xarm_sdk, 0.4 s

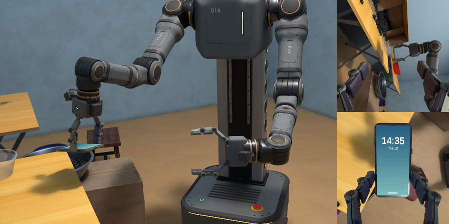R 638 -309 114, 5 -16 -99, -95 30 -9, 75. L 618 26 114, 36 -93 2, -20 -6 98, 96. Camera 1575 376 535, -88 -38 -28, -38 92 -6
right.set_servo_cartesian([638.2, -308.9, 114.1, -174.6, -7.9, -108.4])
right.set_gripper_position(601)
left.set_servo_cartesian([618.5, 25.6, 114.1, 89.0, -11.9, 21.1])
left.set_gripper_position(772)

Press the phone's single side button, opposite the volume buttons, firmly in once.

right.set_servo_cartesian([613.2, -387.8, 99.2, -177.3, -15.4, -89.7])
right.set_gripper_position(443)
left.set_servo_cartesian([618.4, 25.8, 114.5, 88.9, -12.0, 21.1])
